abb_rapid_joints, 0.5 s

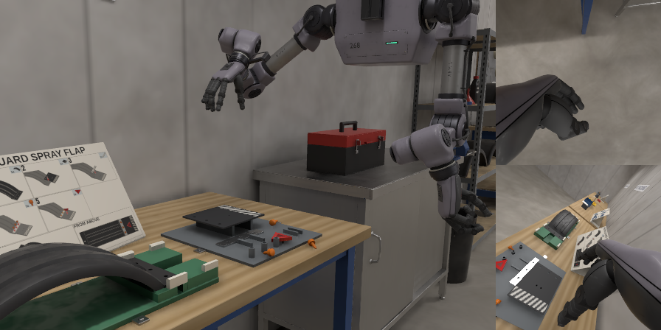R joints 8 51 127 -137 87 -152, 428 -294 359, 0 0 -100, 100 0 0, 96, tips 15 -12 123, 26 105 124, 5 106 125, -16 106 122, -40 102 103. L joints -3 1 93 -22 -102 -60, 286 388 109, -47 76 -46, -27 37 89, 23, tips 15 -28 124, 22 -66 126, 5 -66 125, -11 -40 66, -27 -38 60. Torso joints 677. Base. Camera 1416 633 409, -75 -64 -17, -65 76 0
T_ROB_R: MoveAbsJ [8.3,51.3,127.4,-136.7,87.3,-151.6], vmax, fine, tool0;
T_ROB_R: g_MoveTo 96.0;
T_ROB_R: Set_thumb [15.0,-12.0,123.1];
T_ROB_R: Set_index [25.9,105.4,124.4];
T_ROB_R: Set_middle [5.0,106.3,125.3];
T_ROB_R: Set_ring [-16.1,106.2,121.7];
T_ROB_R: Set_little [-39.7,102.0,103.2];
T_ROB_L: MoveAbsJ [-3.0,1.1,93.3,-21.9,-102.5,-59.8], vmax, fine, tool0;
T_ROB_L: g_MoveTo 22.6;
T_ROB_L: Set_thumb [15.2,-28.2,124.4];
T_ROB_L: Set_index [22.1,-65.9,125.6];
T_ROB_L: Set_middle [5.0,-65.6,125.2];
T_ROB_L: Set_ring [-11.3,-40.3,66.0];
T_ROB_L: Set_little [-27.0,-37.6,59.6];
Set_torso [677.1];
Set_base [0.0,0.0,0.0];

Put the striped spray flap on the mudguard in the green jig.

T_ROB_L: MoveAbsJ [-2.9,0.4,92.3,-23.5,-102.4,-63.1], vmax, fine, tool0;
T_ROB_L: g_MoveTo 22.8;
T_ROB_L: Set_thumb [15.3,-28.1,124.4];
T_ROB_L: Set_index [22.1,-66.4,125.6];
T_ROB_L: Set_middle [5.0,-66.1,125.4];
T_ROB_L: Set_ring [-11.3,-39.7,65.4];
T_ROB_L: Set_little [-27.0,-38.3,59.6];
